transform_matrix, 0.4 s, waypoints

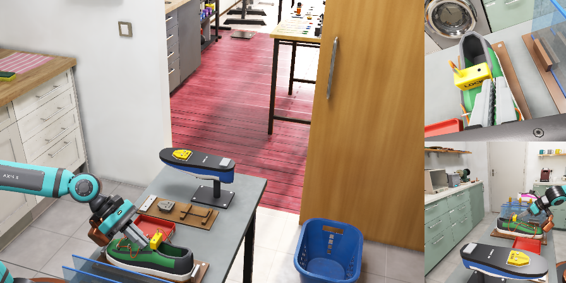R 485 173 972, 78 8 -62, 9 -100 -3, 5. Camera 1139 -560 1851, -44 75 -50, 86 50 0
matrix: 0.621 0.086 0.779 0.485 0.033 -0.996 0.083 0.173 0.783 -0.026 -0.622 0.972; gripper: 0.005

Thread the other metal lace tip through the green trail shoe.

matrix: 0.704 0.119 0.701 0.494 0.077 -0.993 0.091 0.177 0.706 -0.010 -0.708 0.996; gripper: 0.000
